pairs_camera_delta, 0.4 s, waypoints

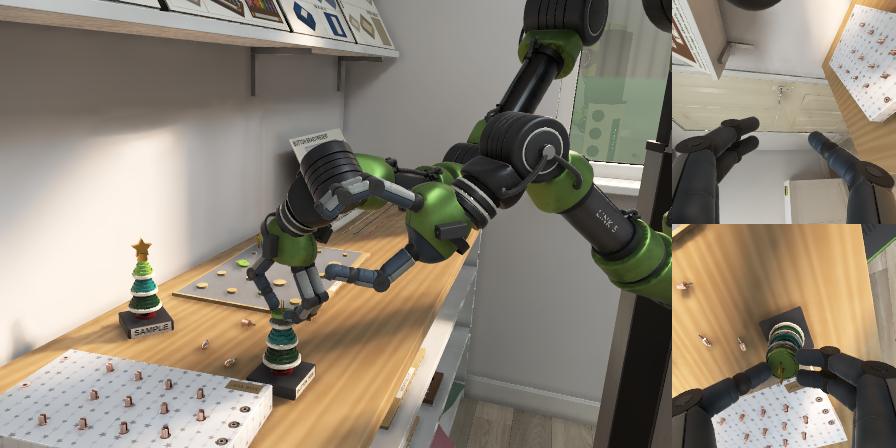R -78 134 832, -9 95 31, 79 26 -55, 22, tips 0 -20 129, 12 19 130, -12 19 130. L 0 17 595, -96 16 -22, 9 95 30, 53, tips 0 35 145, 12 -35 146, -12 -35 146. Base. Camera 1265, 4 -96 -26

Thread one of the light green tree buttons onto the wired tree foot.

R: position x=+0 y=+7 z=+2 rotation rx=-0.1 ry=+0.0 rz=+0.0 grip=-4 thumb thumb_x=+0 thumb_y=+1 thumb_z=+0 index index_x=+0 index_y=-1 index_z=+0 middle middle_x=+0 middle_y=-1 middle_z=+0 | L: position x=+0 y=+0 z=+0 rotation rx=-0.1 ry=+0.0 rz=+0.0 grip=+1 thumb thumb_x=+0 thumb_y=+0 thumb_z=+0 index index_x=+0 index_y=+0 index_z=+0 middle middle_x=+0 middle_y=+0 middle_z=+0 | base forward=+0 left=+0 turn_left=+0.0
